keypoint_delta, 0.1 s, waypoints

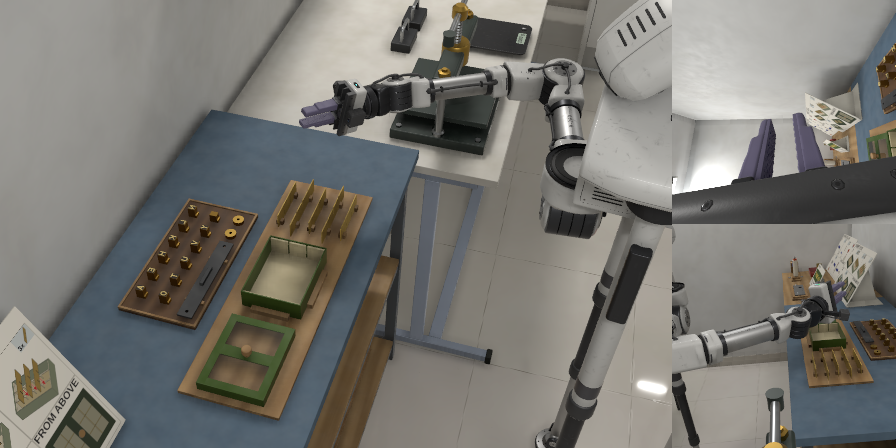R -57 1036 1381, -84 -13 -52, -18 98 5, 20. Camera 1314, 0 70 72, 100 0 0

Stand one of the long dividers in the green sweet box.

R491517500525536458513526485
